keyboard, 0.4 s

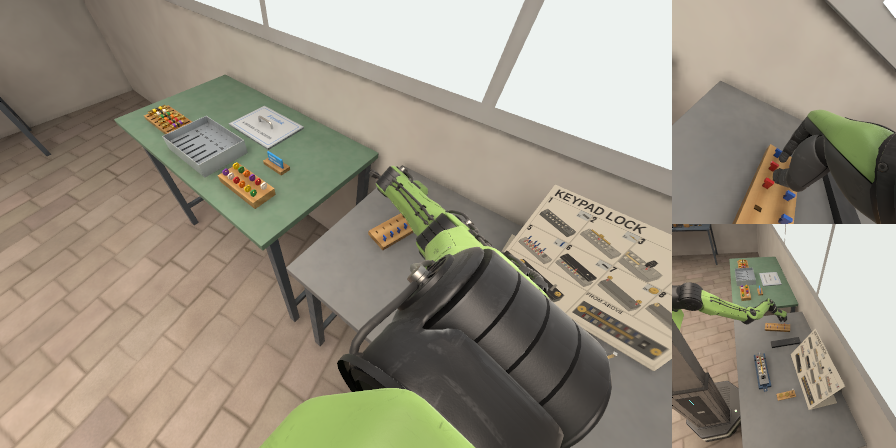R 245 706 642, 8 99 7, 84 -11 54, 4, tips 15 33 124, 16 60 125, 7 43 74, -10 41 66. Base. Head -46 52. Camera 780, 0 78 62, 100 0 0

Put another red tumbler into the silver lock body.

> a7 f4 s5 k1 e3 j1
